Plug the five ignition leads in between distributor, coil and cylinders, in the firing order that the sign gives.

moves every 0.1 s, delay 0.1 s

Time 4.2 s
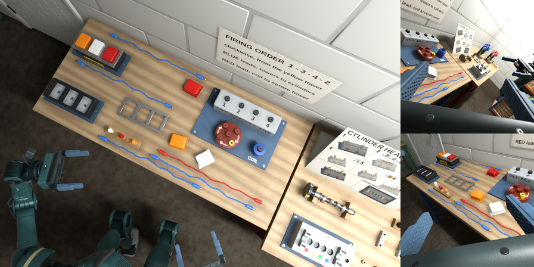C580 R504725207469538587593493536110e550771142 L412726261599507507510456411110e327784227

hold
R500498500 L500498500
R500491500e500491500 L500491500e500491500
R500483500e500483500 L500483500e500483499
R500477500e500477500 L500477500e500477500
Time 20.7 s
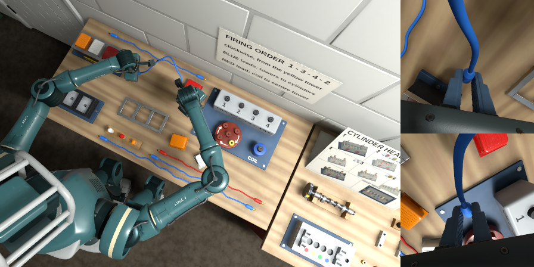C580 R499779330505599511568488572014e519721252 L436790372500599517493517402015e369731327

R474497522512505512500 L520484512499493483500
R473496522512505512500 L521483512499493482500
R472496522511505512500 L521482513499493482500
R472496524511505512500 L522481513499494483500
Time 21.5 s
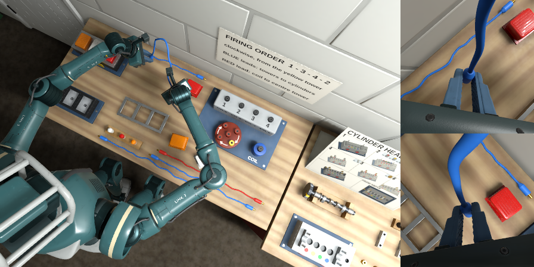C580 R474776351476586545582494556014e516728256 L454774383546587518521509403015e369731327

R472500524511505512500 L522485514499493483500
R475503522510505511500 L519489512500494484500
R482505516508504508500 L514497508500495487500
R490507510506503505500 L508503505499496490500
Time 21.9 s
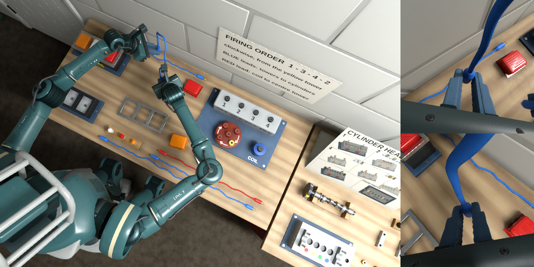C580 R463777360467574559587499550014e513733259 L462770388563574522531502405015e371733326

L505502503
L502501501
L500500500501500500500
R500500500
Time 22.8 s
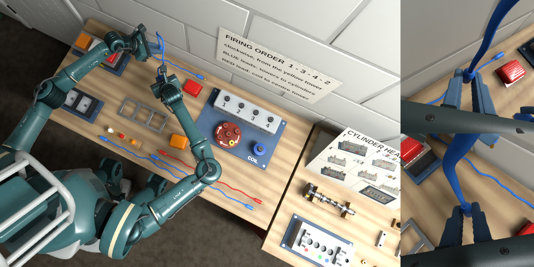C580 R463779361466572561587500549014e514735259 L464771389566571523533501405015e371735326

B498488499
B498485498
B497482497
B497478497
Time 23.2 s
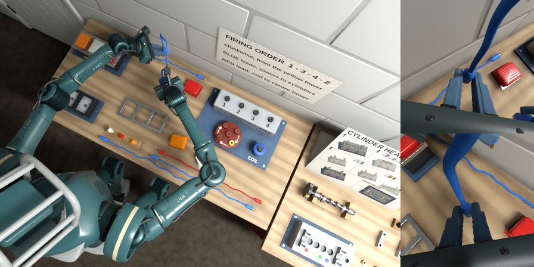C580 R468779358467572561588499548014e519735255 L469771386566571523532501405015e377735323

B496475496
B496472496
B495470496
B495468495
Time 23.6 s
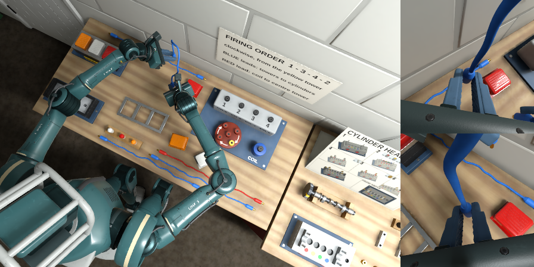C580 R480779351467572562588500547014e530735248 L481771379566571522531501405015e389735317

B494466495
B494464495
B494463495
B494462494
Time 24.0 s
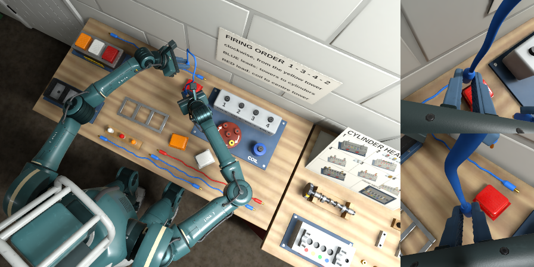C580 R495779342468572562589500546014e544735238 L496771370567571521530501404015e404735309

B494461494
B494461494
B494461495
L500500500 B494462495
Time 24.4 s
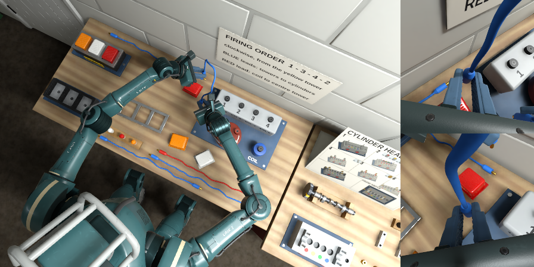C580 R512779332469572563590500544014e559735226 L514771360567571520528501404015e420735301

B494463495
B494464494
B494465495
B495468495
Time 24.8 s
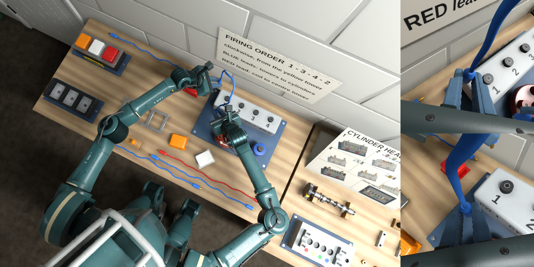C580 R527779322470572563590500543014e573735216 L530771350567571519526501404015e435735292

B495470496
B496473496
B496476496
B497479497
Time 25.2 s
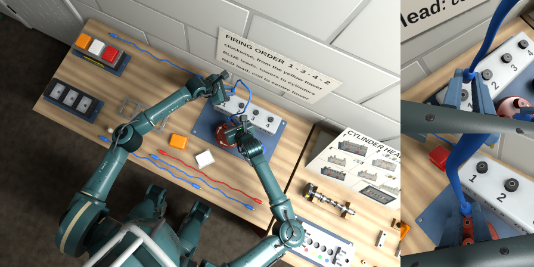C580 R540779314471572564591500542014e583735208 L543771342568571518525501403015e446735286

B497482498
B498485498
B498489498
B499493499
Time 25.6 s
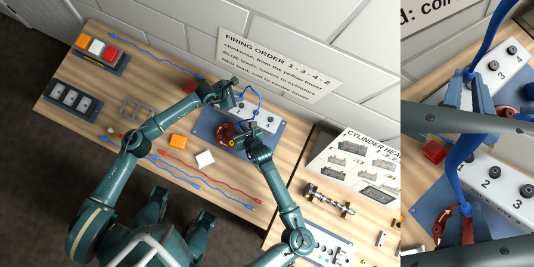C580 R547779309472572564591500541014e589735203 L550771337568571518524501403015e453735282

B499497499
hold
hold
hold
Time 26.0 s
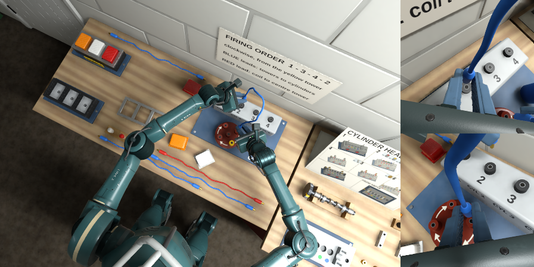C580 R548779308472572564591500541014e589735202 L551771336568571518524501403015e453735281

hold
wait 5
R500505498 L500505497
R500511497501500500500 L500511495
R500516497 L500516494500500499500
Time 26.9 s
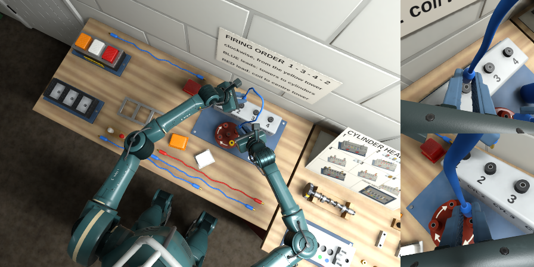C580 R548780307472572564591499541014e590736202 L551772335568571518524501403015e452736282

R499517497501500500500 L501518495
R499514498 L500516497
R500511499 L500511499
R500510500 L500509500
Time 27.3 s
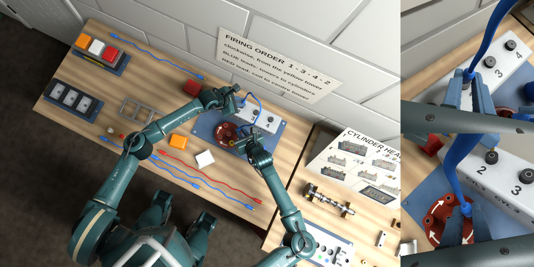C580 R548787306472571565591499541014e589739201 L552779333569571518524501403015e451740281

R499510501 L501510500
R500511501 L501511500
R500512500 L500512500
R500511500 L500511500
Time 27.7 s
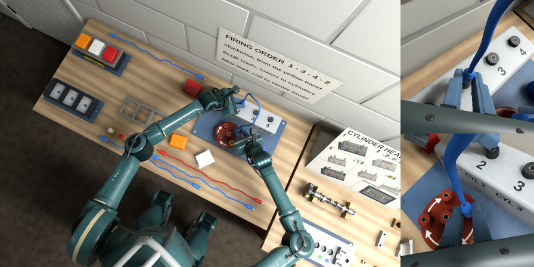C580 R548790306472570565591499541014e589741201 L552782333569570518524501403015e452742280

R500508500499500500500
hold
hold
R500510499501500501500 L500510500
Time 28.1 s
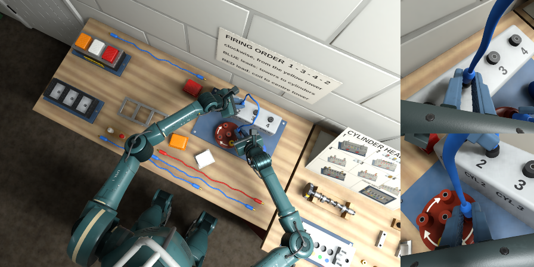C580 R548790307472570566591499541014e589741201 L552783333569570518524501403015e452742280

R501512499503500502500 L500513500500500500500
R501515499 L500515500
R500516500499500500500 L500516500
R500514500 L500513500
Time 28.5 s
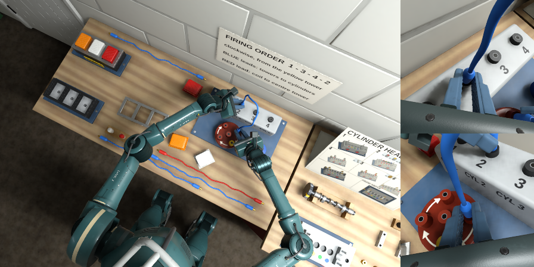C580 R548792306470565570591498541014e589743199 L552784333571568519524502403015e451743280

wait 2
L500512500
R500507500 L500508500
R500503500 L500503500
R500500500 L500501500
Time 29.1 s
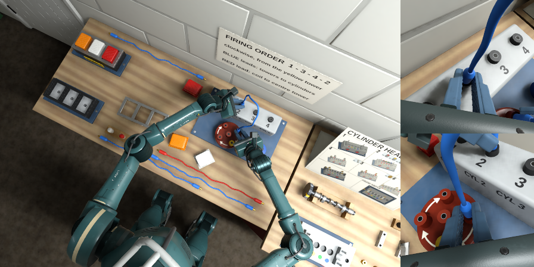C580 R548792306471566569591498540014e589743199 L552784333570569519524502403015e451743280

R500498500 L500499500
L500498500
R500497500
hold
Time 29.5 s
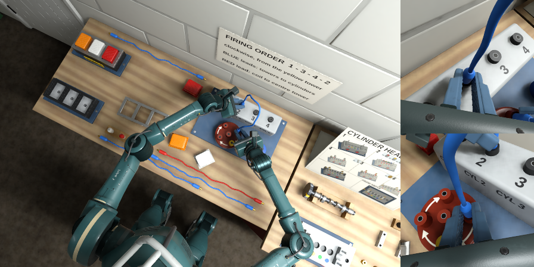C580 R548792306471567568591499541014e589743199 L552784333569570518524501403015e451743280

hold
R500497500500500500511 L500498500500500500510
hold
R500498499
hold
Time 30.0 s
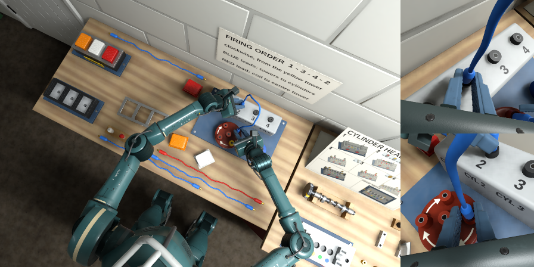C580 R548791307471567568591499541025e589742199 L552784333569570518524501403015e452742280

hold
hold
R503496494 L494496498
R507486485 L484486496
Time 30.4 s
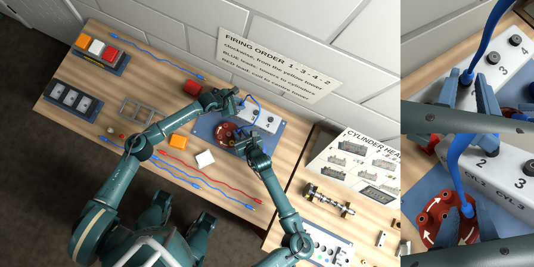C580 R548791306471567568591499541025e590742198 L552783333569570518524501403025e450742281

R509479476498498498500 L475481493501502504500
R509479469493496494500 L472484489502506511500
R509483467489495490500 L471490485503509515500
R508488466488494489500 L468494482504510516500
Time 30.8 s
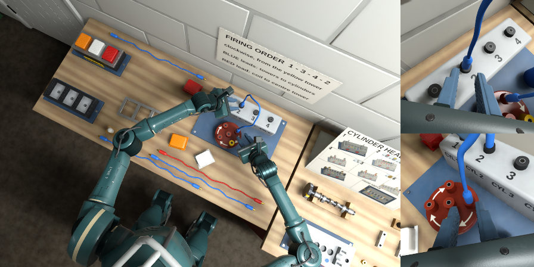C580 R552782295473573563590496544025e595735190 L541776330563576516519505402025e439737286

R506493467487493488500e506480492 L466498481504509517500
R506496467487493488500e504481495 L465501479504509517500
R506499467486493488500e503484496 L464503477503510517506
R506501467486493488500e502488497 L462505476503510517500
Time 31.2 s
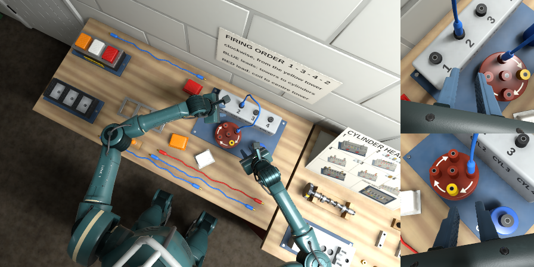C580 R555779281481587546584490554025e598727187 L527775321545588514503514401025e430732288

R506503467487493487500e501488499 L462505476503510517500
R506505467487493487500 L461506475504509517500
R507506467486493488500 L460507475504509517500
R508507467486493488500 L460508474503510517500
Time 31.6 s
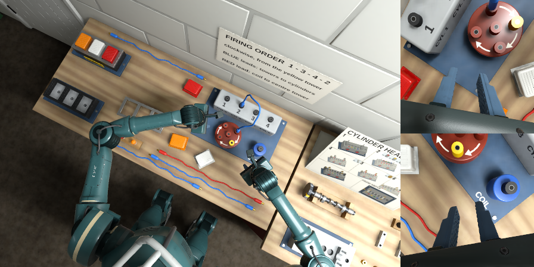C580 R558780267495596526575486564025e598723187 L510777310524596515485519403031e421729289

R508509468487493488500 L460509474503510517500
R509510468487493488500 L459510474503510517500
R509511468487493488500 L459511474503509517500
R510512468487493488500 L459512474504509517500
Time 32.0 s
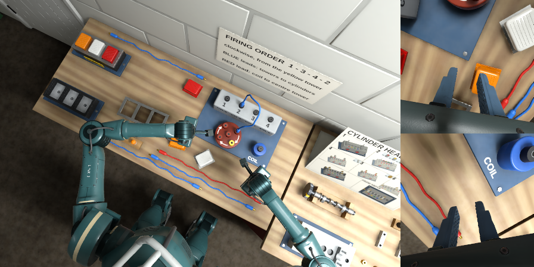C580 R562784253511599508565487574025e598721187 L493781299502598518467517407031e415727289

R510513469488494489500 L460512475504510517500
R510513471488494489500 L461513477503509517500
R510514473488494489500 L464514479503509517500
R510515475488494489500 L468516481503509516500e503499500
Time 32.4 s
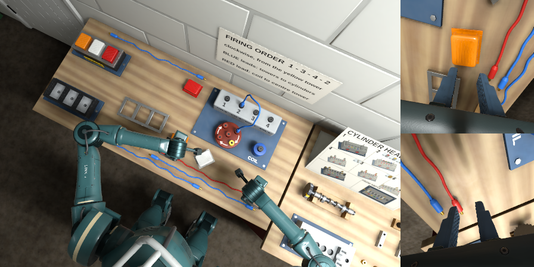C580 R566790239528596492556491582025e598722187 L476786289481595524452513413031e412728289

R509515479488494489500 L473517484504509516500e511494501
R508514484488494489500 L479517488504509516500e518491502
R506511490490494490500 L486516493503508514500e520493502
R504508495492496492500e492502516 L493512497502506511500e519496502
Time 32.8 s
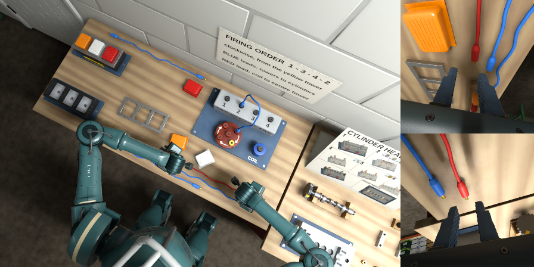C580 R570796231544587479547497588025e596725193 L465794283464587534438504422031e418725289

R502504498495498495500 L497507499501504507500e515497500
R500501500498499498500 L499503500e506498500
R500501499 Le500500500
hold
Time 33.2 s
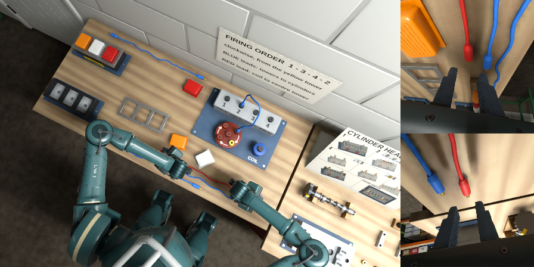C580 R570797230551583475544500590025e594725196 L464797282458583537434500425031e421724289

hold
R501504500498500497500 L500505501503500503500e510498500
R503509500496500493500 L499510502505500506500e521497499
R504513500495500491500e489504520 L499514503507500508500e527500498
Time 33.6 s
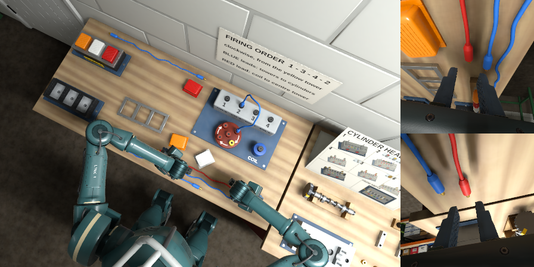C580 R571798230553581474544500590025e593726199 L464798283456581539434500425031e426723289

R504515499495500490500e487501523 L499515504507500509500e524509497
R503515499496500492500e488503518 L499515503506501507500e520514497
R502515499498500495500 L499515501504501504500e513512497
R501514499 L500514500
